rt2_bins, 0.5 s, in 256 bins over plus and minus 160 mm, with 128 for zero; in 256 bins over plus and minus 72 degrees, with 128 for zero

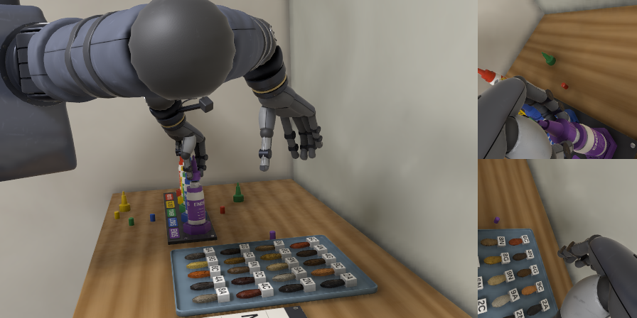R 406 -315 237, 0 0 -100, 95 30 0, 96, tips 15 -12 123, 21 106 124, 4 106 125, -13 107 122, -28 104 102. L 452 48 154, 0 0 -100, -87 -49 0, 22, tips 15 -26 124, 24 -63 126, 7 -64 125, -10 -43 56, -22 -42 51. Base. Camera -173 -949 395, 60 78 -18, 79 -61 -5

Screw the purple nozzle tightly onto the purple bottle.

0 128 128 128 128 128 128 0 128 128 128 128 128 128 128 128 128 128 128 128 128 128 128 128 127 118 128 128 128 236 129 128 128 128 128 128 128 128 128 128 128 128 128 128 128 128 128 128
